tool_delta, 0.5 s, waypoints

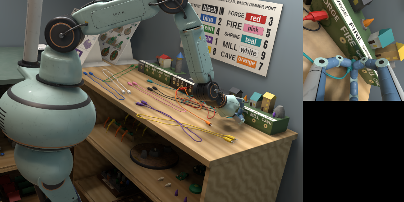R 422 505 1329, 72 50 49, 69 -44 -57, 7, tips 0 -14 132, 6 3 128, -11 8 133. Base. Camera 539, 4 34 94, 99 -11 0

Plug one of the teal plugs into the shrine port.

R501501503500500500493t500505497i499500500m506495495 B500500500
